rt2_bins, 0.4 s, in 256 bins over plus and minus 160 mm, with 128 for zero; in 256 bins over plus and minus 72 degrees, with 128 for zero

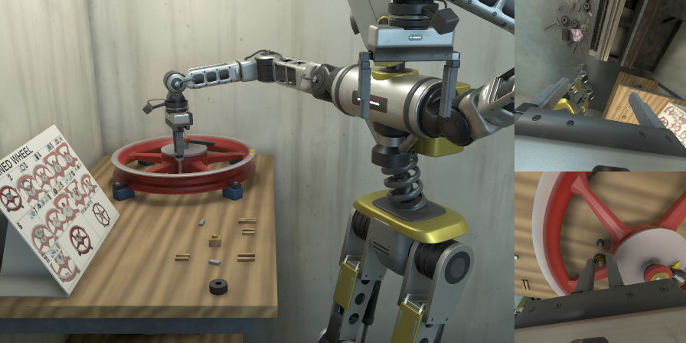R 344 -595 130, 0 0 -100, -11 -99 0, 21. L 340 350 433, 0 0 -100, 89 -46 0, 110. Base. Camera 930 961 616, -46 -83 -32, -87 49 -1

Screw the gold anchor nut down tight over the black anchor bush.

0 128 128 128 128 128 217 206 128 128 128 128 128 128 0 128 128 128
